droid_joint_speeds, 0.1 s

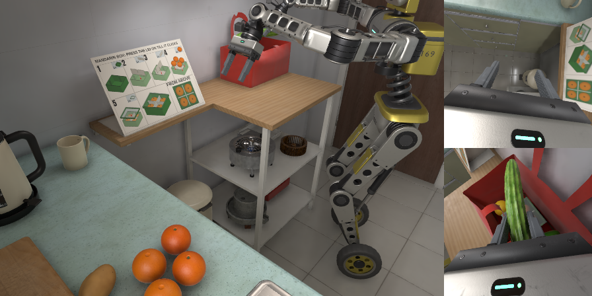R joints 105 70 -102 80 -64 54 -31, 575 -385 264, 57 39 -72, 56 -83 0, 37. L joints 97 42 -85 75 -120 96 79, 601 360 279, 34 42 -84, 78 -62 0, 75. Torso joints 414. Base. Camera 421 1410 632, 17 -84 -51, -98 -20 0

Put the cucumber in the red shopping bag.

[-0.28, 0.02, -0.02, 0.01, 0.04, -0.27, -0.14, 0.75, 0.00, -0.01, 0.00, -0.01, 0.00, 0.00, 0.00, 0.32, -0.001, 0.000, 0.000, 0.00]
